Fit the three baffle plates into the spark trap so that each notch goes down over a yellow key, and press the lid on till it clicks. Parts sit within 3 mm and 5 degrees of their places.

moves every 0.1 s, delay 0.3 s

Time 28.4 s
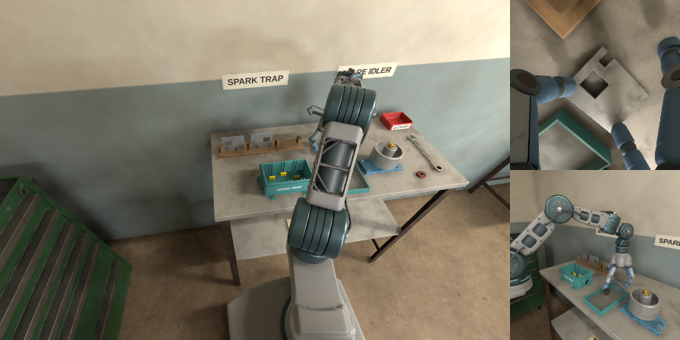C548 R575653421500600499598500520066t500458657i598500655m500543657r384500645e552568356

R500481500r507500504
R500480500r506500504
R500477500
R500474500r504500502
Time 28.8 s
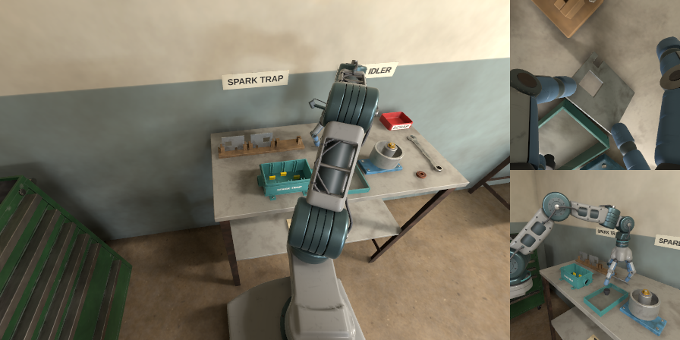C548 R575646421500600500598500519066t500458657i598500656m500543657r392500650e552566354

R500471500r500500499
R500468500
R500470500r502500501
R500475500r505500502
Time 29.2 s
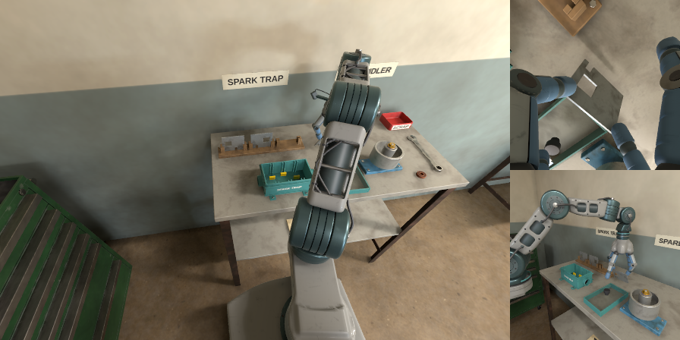C548 R575636421500600500598500519066t500458657i598500656m500543657r398500654e552565353

R500481499
R500487500
R499493500
hold
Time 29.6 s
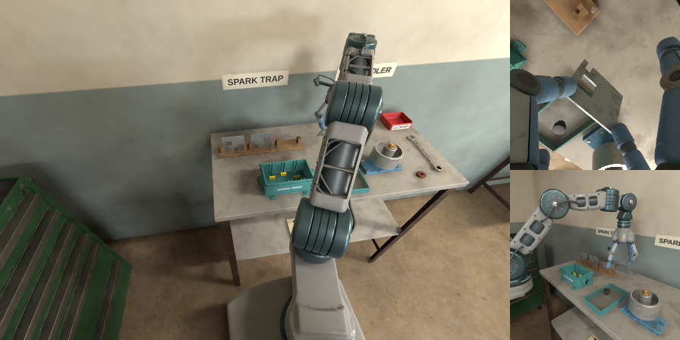C548 R575624421500600500598500520066t500458657i598500656m500543657r399500654e552564353

hold
R500499500
R498496500
R495493500500499500500
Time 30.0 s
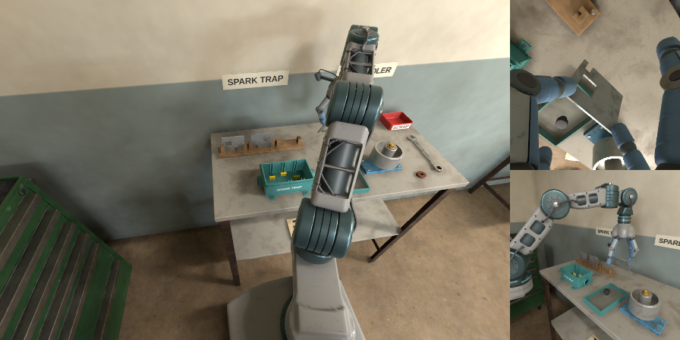C548 R574621421500600500598500520066t500458657i598500656m500543657r403500656e553564353

R489493501500491500500e500498498
R484495503500482500500
R485497502500476500500
R488499502500473500500
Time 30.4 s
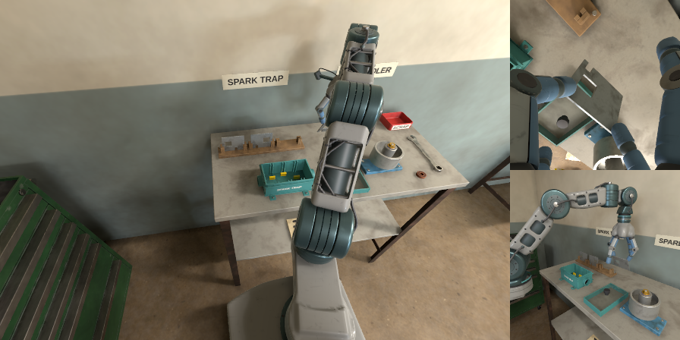C548 R574619421500600500598500520066t500458657i598500656m500543657r403500656e552564353

R490499501500472500500
R492500501500472500500
R491500501500471500500
R492500500500471500500
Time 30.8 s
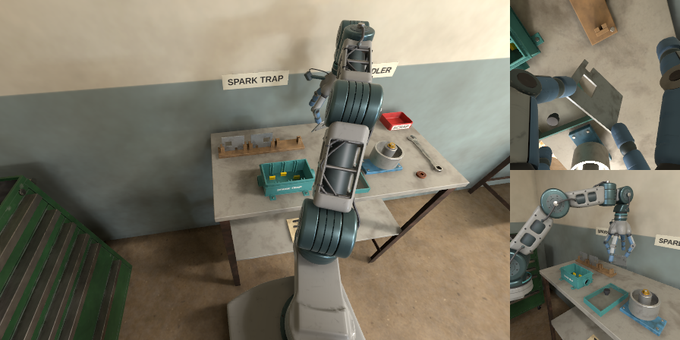C548 R568618422500600500586500550066t500458657i598500656m500543657r403500656e552564353

R492500500500472500500
R492500500500473501500
R491500501500472501500
R492500501500472500500
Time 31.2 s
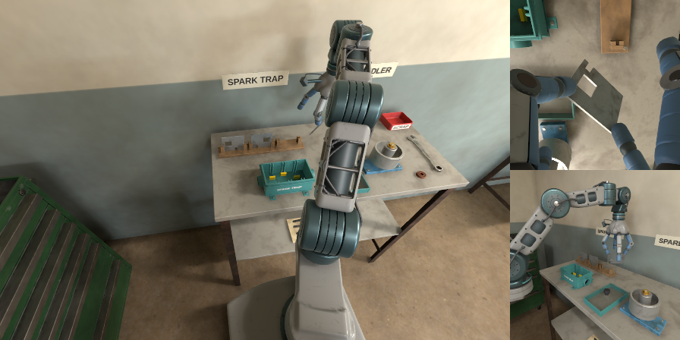C548 R564618423501600500557500582066t500458657i598500656m500543657r403500656e552564353

R493500501500472500500
R492500501500472500500
R491500501499472500500
R492499500500472500500
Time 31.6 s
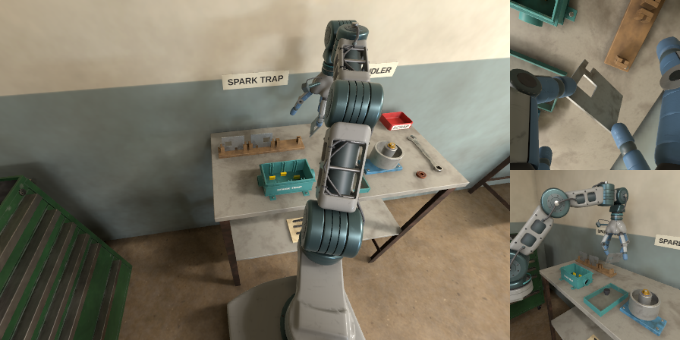C548 R560618423501600500519500598066t500458657i598500656m500543657r403500656e552563353

R492500500501472501500
R492499500502472501500
R491499501504472500500e492491490
R492499501506472500500e492488485
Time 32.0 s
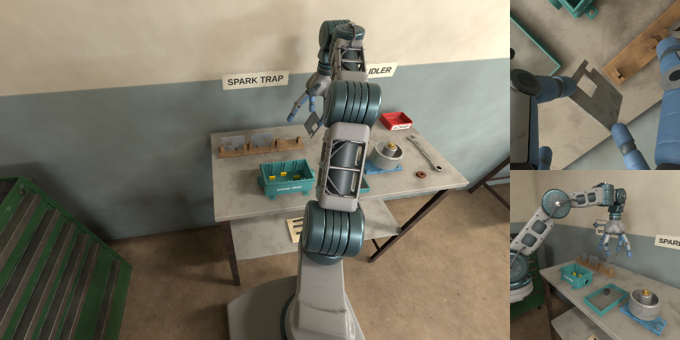C548 R557618424501600500476500597066t500458657i598500656m500543657r403500656e551564353

R493499499508471499500e496487482
R493499500509472499500e499486479
R492499500510472498500e500486477
R492499500512472497500e501487476
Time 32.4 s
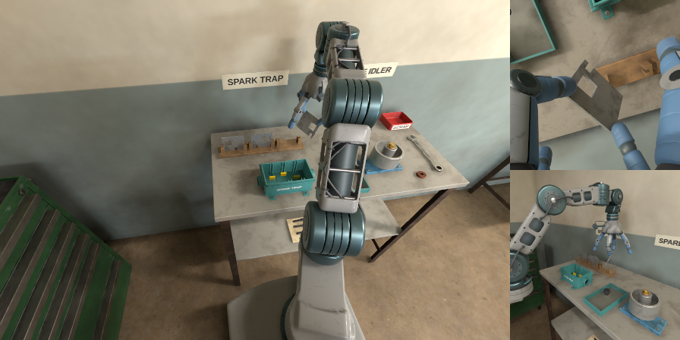C548 R553618424499600506439495579066t500458657i598500656m500543657r403500656e549560349

R492499499513472496500
R493499499513473495500
R491499500513473493500
R490500500512474492500
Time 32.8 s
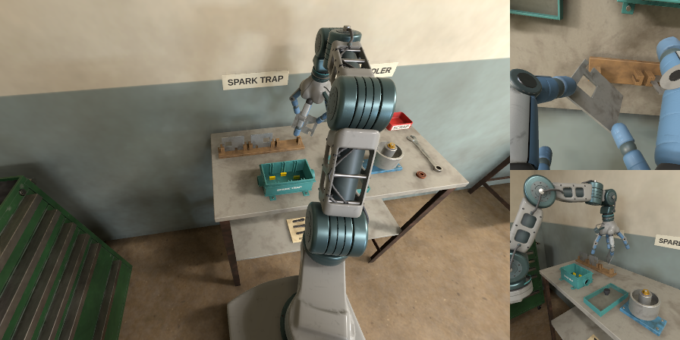C548 R550618425497598520411488545066t500458657i598500656m500543657r403500656e549555340

R487502500512476492500
R485505501511479493500
R484509502509487496500
R485514502507496499500
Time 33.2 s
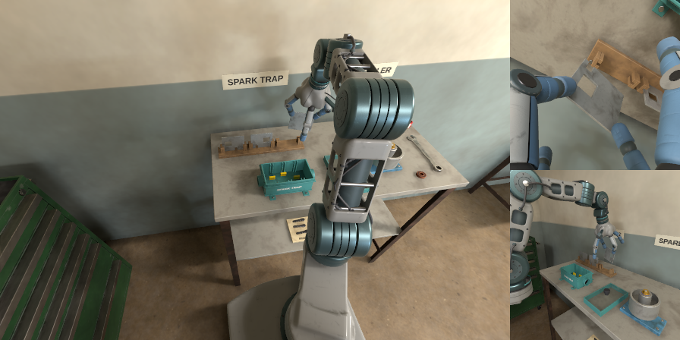C548 R546618425494593537400492504066t500458657i598500656m500543657r403500656e549551330

R489519501505500501500
R493522500503500501500
R498519499
R499513499
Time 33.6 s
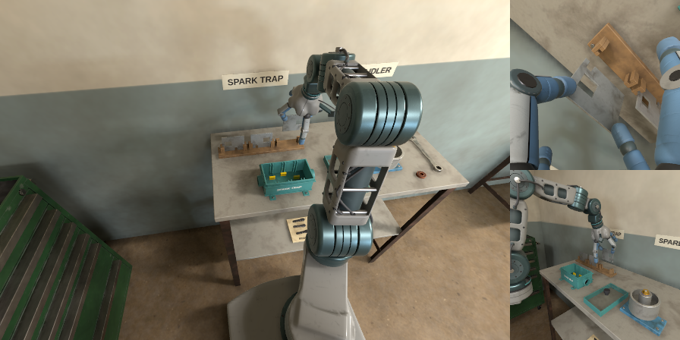C548 R540622426492587548401500483066t500458657i598500656m500543657r403500656e548549325

hold
R500501500
hold
hold
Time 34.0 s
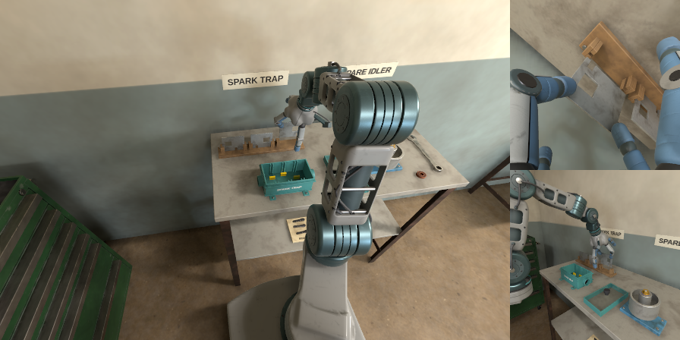C548 R538630426491586550401499483066t500458657i598500656m500543657r403500656e547550326

R500500501
R500501502
R500503502
R500504500
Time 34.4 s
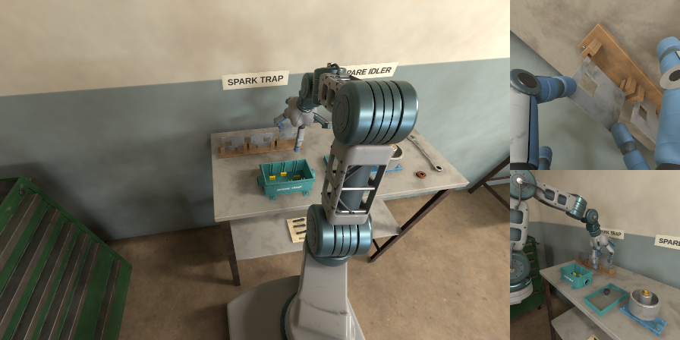C548 R538631426491586550401499483066t500458657i598500656m500543657r403500656e547550326

R500504499
R500504500
R500504500
R501505500
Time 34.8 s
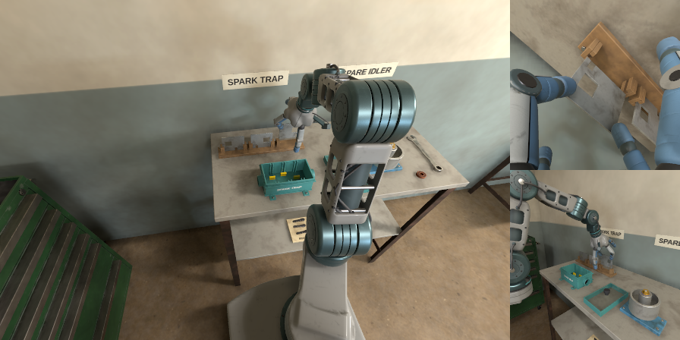C548 R538632427491586550401499483066t500458657i598500656m500543657r403500656e547550327

R501507499
R500508499
R500508500
R500508500
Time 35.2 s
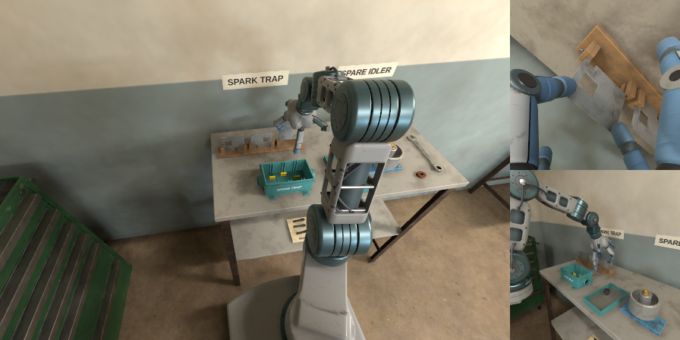C548 R538634427491586550401499483066t500458657i598500656m500543657r403500656e547550328

R500509499
R500508499
R500505499
R500501500
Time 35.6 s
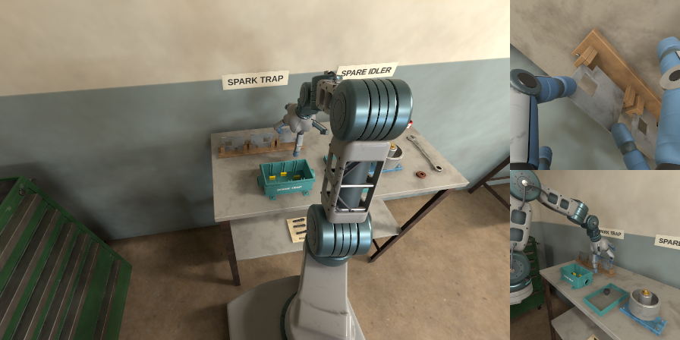C548 R538638427491586550401499483066t500458657i598500656m500543657r403500656e547551330

hold
hold
R500500500t500512496
Rt500506498i507500496m500487496r493500497
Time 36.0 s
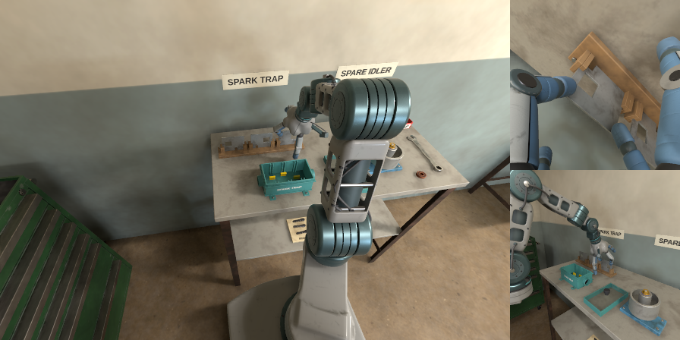C548 R538640427491586550401499483066t500458657i598500656m500543657r403500656e547551330

Rt500495500i515500491m500501499r486500492
Rt500487501i519500488m500512501r480500488
Rt500486501i519500487m500514501r485500490
Rt500490501i515500489r488500491
Rt500497500r490500492
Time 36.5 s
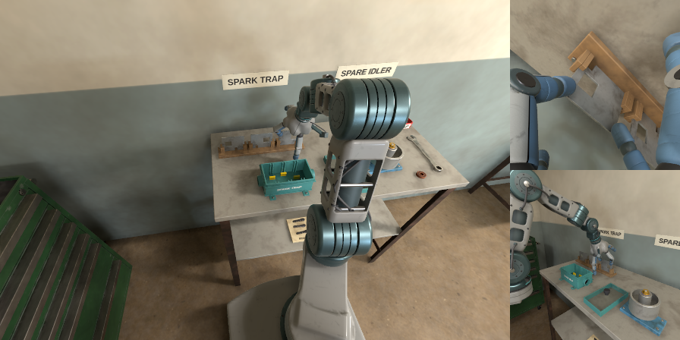C548 R538640427491586550401499483071t500454657i610500649m500544657r391500649e547551330

Rm500502500r493500495
hold
Rr499500499
R500499500
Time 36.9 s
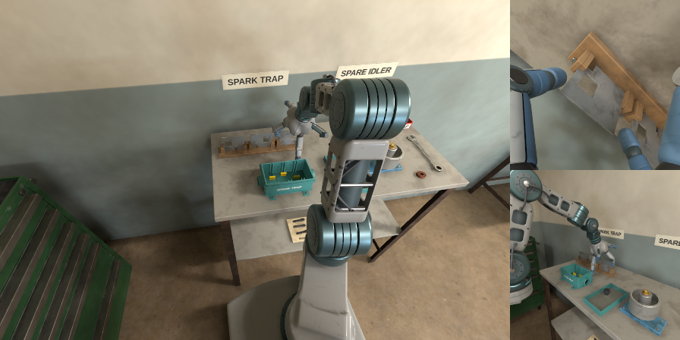C548 R538640427491586550401499483092t500444658i623500639m500556658r378500640e547551330

R500494497
R501488495
R501482493
R501478494499500500500
R501481496494500499500i502500498
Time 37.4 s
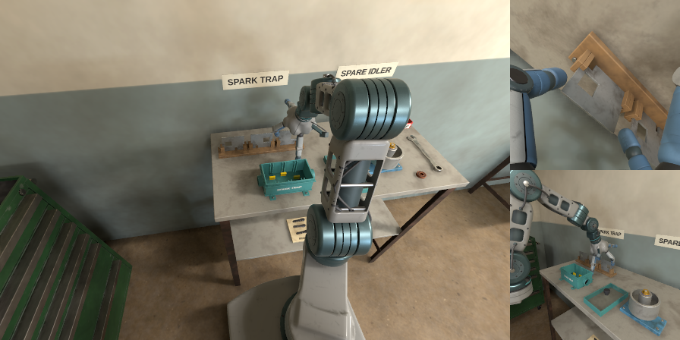C548 R538639426491586550401499483092t500445657i624500638m500556658r376500638e547551329

R501486498488500498500i506500495
R500490501484500497500i504500496
R499492502484500497500i502500498
R499493501485500497500
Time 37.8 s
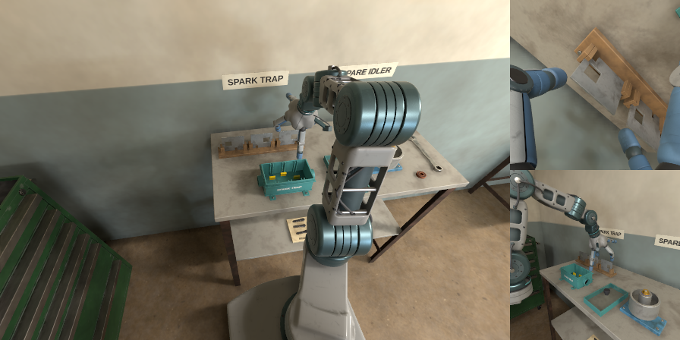C548 R538631424491587548401499483092t500445657i621500641m500556658r376500638e547550326

R500493501485500497500
R500493501484500497500
R500493502484500497500
R500492502487500497500
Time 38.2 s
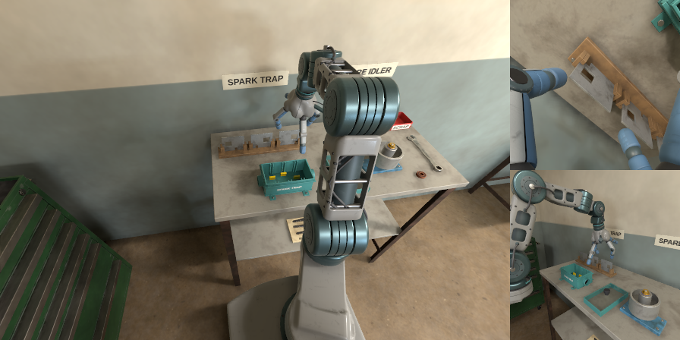C548 R538627424495596527401500483092t500445657i624500638m500556658r376500638e545553335

R500492501490500498500
R499495500494500499500
R499499500
hold
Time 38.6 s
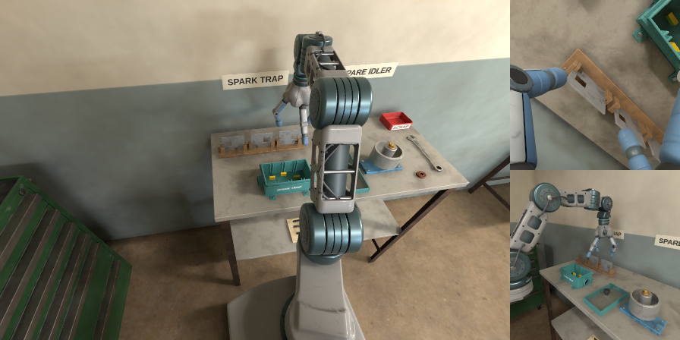C548 R539624424500600504401501483092t500445657i624500638m500556658r376500638e541561350

hold
Rt500498501i498500502m500502501r501500502
Rt500489502i491500507m500511502r508500507
Rt500477502i481500514m500524502r519500513
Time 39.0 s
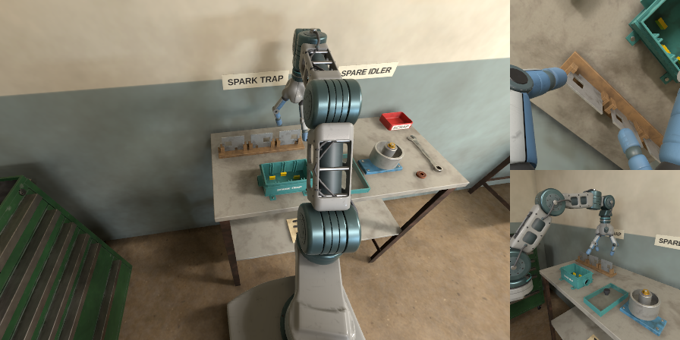C548 R538623424501600500401501483092t500445657i624500638m500556658r376500638e540562352

Rt500469500i474500517m500531500r526500516
Rt500473498i477500514m500527498r523500513
Rm500518497
hold
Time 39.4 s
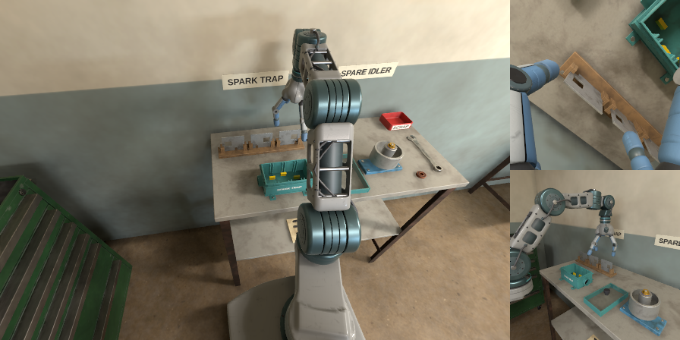C548 R538623424501600500401501483123t500428660i613500647m500571660r387500647e540562352

Ri497500501
hold
R500502502500503500500t500512500i487500500m500488500r513500500
R499505505500508500500
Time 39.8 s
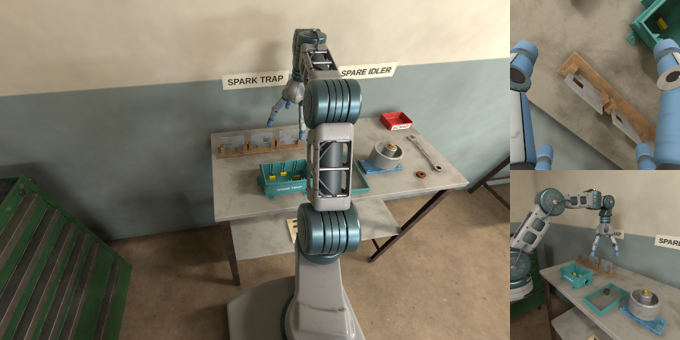C548 R538623424501600500401501483161t500407658i595500657m500593658r405500657e540562352

R498508507500516500500t500511500m500489500r512500500
R498510508500524500500t500510499i490500499m500490499r511500499
R498510508500529500500t500511500i489500500m500489500r512500500
R499510507500531500500t500511500i489500500m500489500r512500500
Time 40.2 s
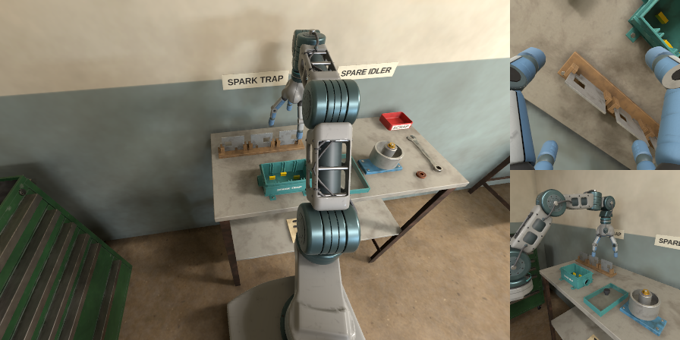C548 R538625426501600500400501496144t500419658i582500658m500582658r418500658e540563354

R499511507501530500500t500512500i489500500m500488500r512500500
R499512506501528500500t500511500i489500500m500489500r512500500
R499512504500522500500t500511500i489500500m500489500r512500500
R499511503500512500500t500512500i489500500m500489500r512500500
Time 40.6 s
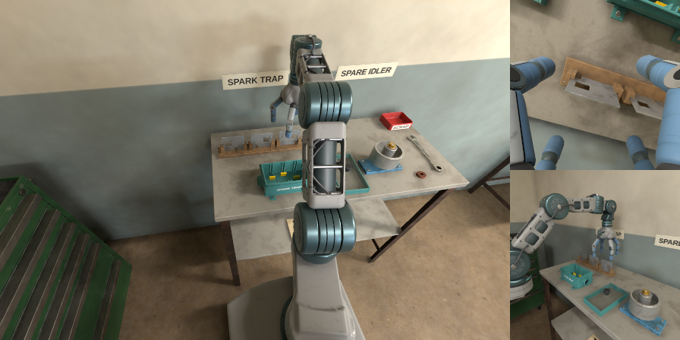C548 R537629428501600500406501534122t500430658i572500658m500571658r429500658e538565356

R499508501t500512500i489500500m500489500r512500500
R500503500t500505500i488500500m500488500r510500500
Rt500505500i495500500m500495500r505500500
Ri495500500m500495500r503500500
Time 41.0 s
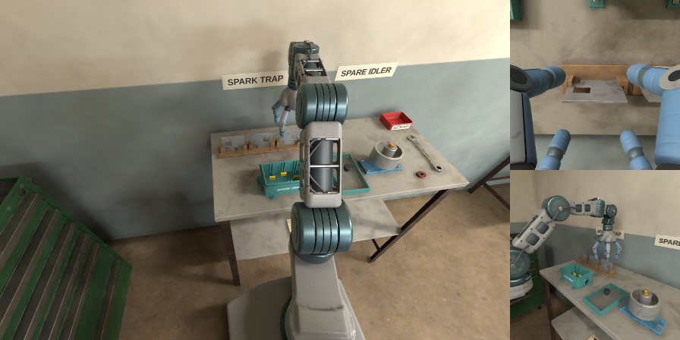C548 R537634430501600500418501558095t500445658i559500658m500559658r443500658e537567358

Rt500504499i495500499m500496499r505500499
R500501500t500505500i495500500m500495500r505500500
R501503501t500512500i488500500m500488500r512500500
R501506501t500512500i488500500m500488500r511500500
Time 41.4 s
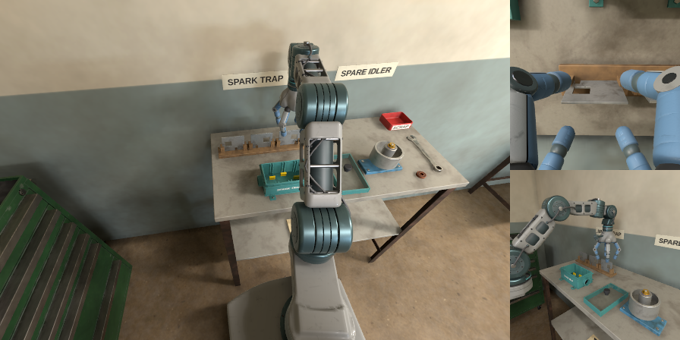C548 R537634430501600500418501557080t500451658i551500658m500550658r450500658e537567358

R501508500t500512500i488500500m500488500r512500500
R500511500t500512500i487500500m500487500r512500500
R500513500t500512500i488500500m500488500r512500500
R500512500t500505500i494500500m500495500r505500500
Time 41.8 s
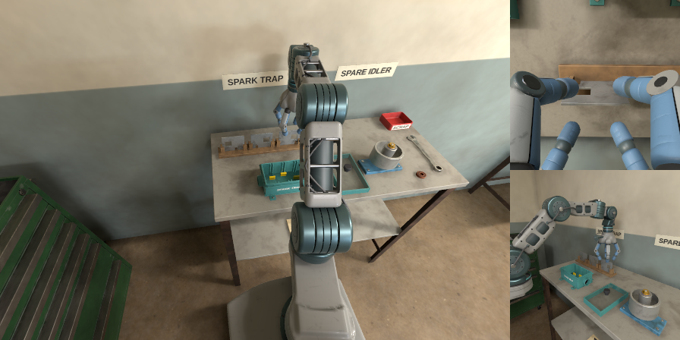C548 R537637430501600500418501557054t500465657i538500658m500538658r463500657e538567358

R500508500t500505500i494500500m500494500r505500500
R500505500t500505500i494500500m500495500r505500500
Rm500494500
Rt500505500i494500500m500494500r505500500
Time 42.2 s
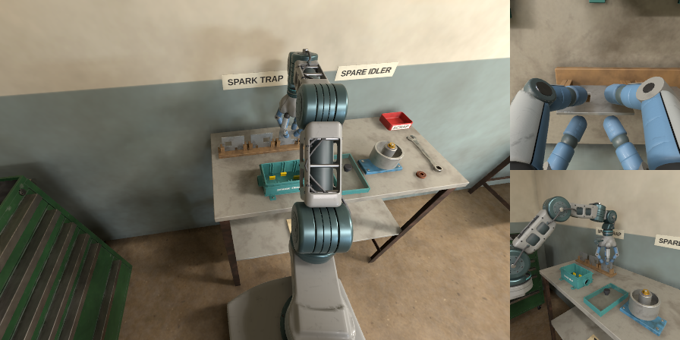C548 R537641430501600500418501557035t500474658i528500658m500528658r473500657e538568359

Rt500505500i494500500m500494500r505500500
Rt500505500i494500500m500494500r505500500
Rt500505500i494500500m500494500r505500500
Rt500505500i494500500m500494500r505500500
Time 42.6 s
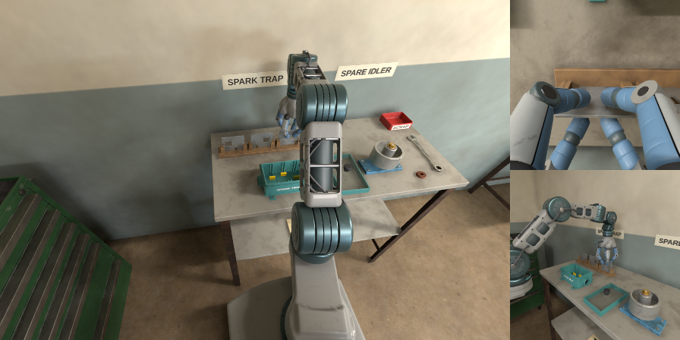C548 R537642430501600500418501557021t500481658i521500658m500521658r478500658e538568359

Rt500506500i494500500m500494500r505500500
Rt500501500i494500500m500499500r505500500
R500496500i499500499r503500500
R500489500500500501500t500512493i484500490m500482490r516500491
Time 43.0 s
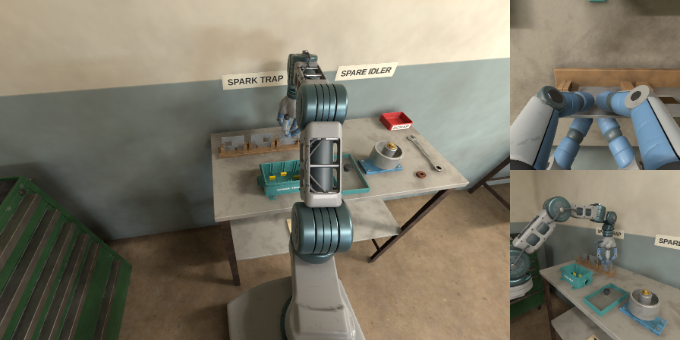C548 R537642430501600500418501557010t500486658i514500658m500515658r484500658e538568359

R500478500t500522487i470500479m500467479r529500480
R501466499t500528481i462500470m500460469r537500470
R500462497t500526482m500462470
R499468493500499500500r535500472
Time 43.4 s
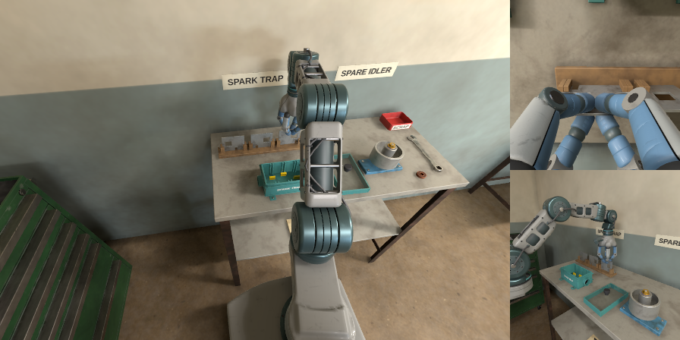C548 R537637430500600500418500557005t500489657i512500657m500513657r487500657e538567358

R497477486500495500500t500525483
R496485479500489500500
R496491473500480500500
R496497470499472499500
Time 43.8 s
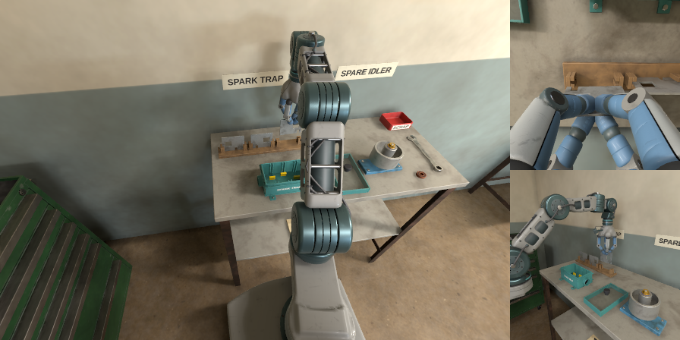C548 R537625428500600500417500556004t500489656i511500657m500512657r488500656e538566357

R496499469499467499500
R495500469499466500500
R496500469500466500500
R496500469500466500500
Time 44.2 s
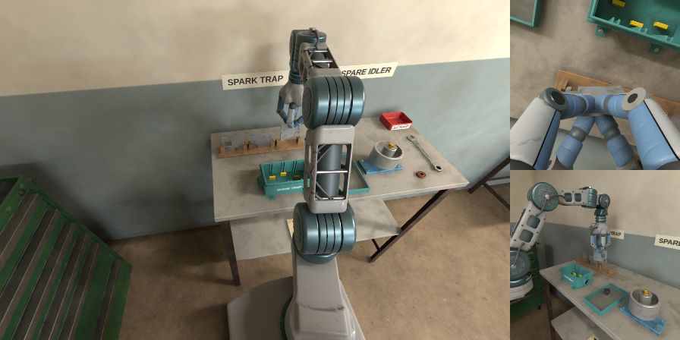C548 R535622417500600500403500526004t500489656i511500657m500512657r488500656e538558346

R495499469499465500500
R496500469499465500500
R496500469499466500500
R495500469499466500500
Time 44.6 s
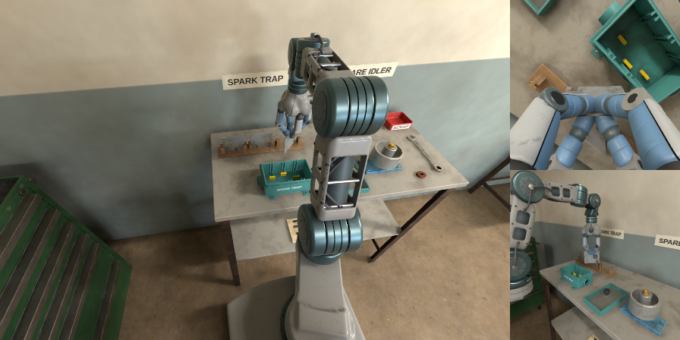C548 R533622402500600501405501469004t500489656i511500657m500512657r488500656e541551330

R495501469500469500500
R495505468500475500500
R497508473499484500500
R498510484
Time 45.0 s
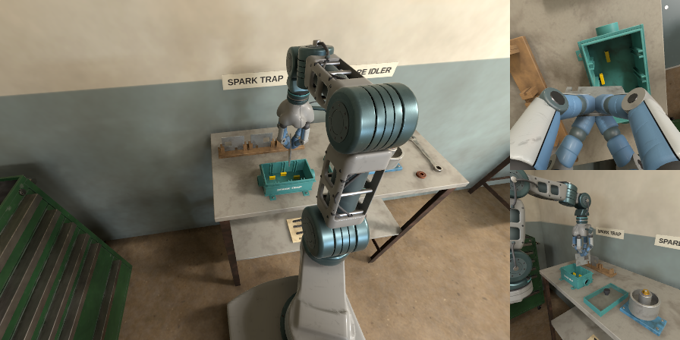C548 R531623388501600501431501428004t500489656i511500657m500512657r488500656e545548318

R499509494
hold
R500501500500500500500
hold
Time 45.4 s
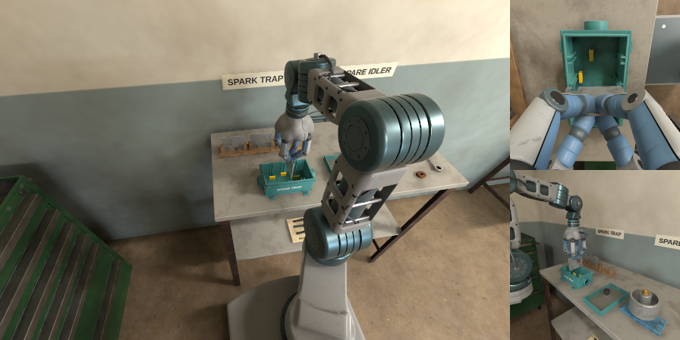C548 R530627381501600500442501418004t500489656i511500657m500512657r488500656e547548312

hold
R500500500499501502500
R500501501498501504500
R501503501498501503500
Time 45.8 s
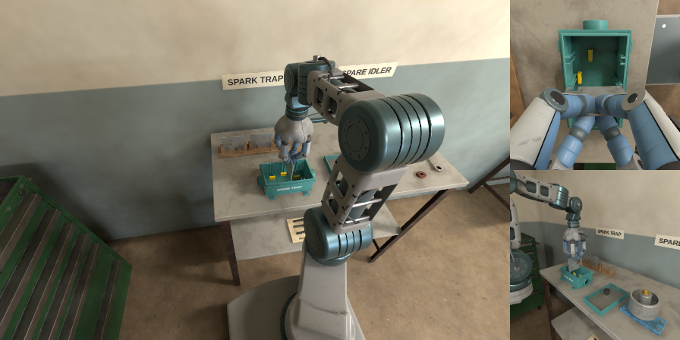C548 R530627381501600500442501418004t500489656i511500657m500512657r488500656e547548312

R501507500
R500513499
R500517500
R500522500
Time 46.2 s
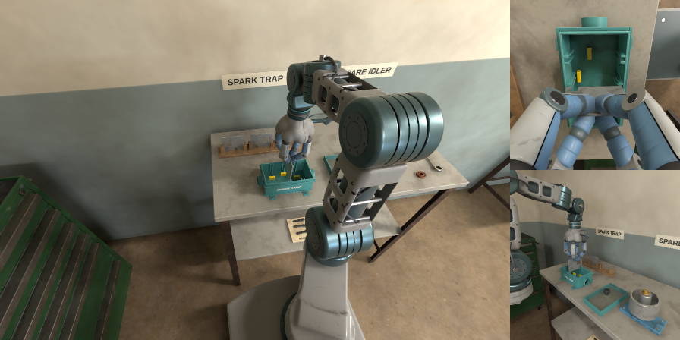C548 R530629381497600498441497419004t500489656i511500657m500512657r488500656e547548313

R500524500
R500521500
R500516500
R500510500
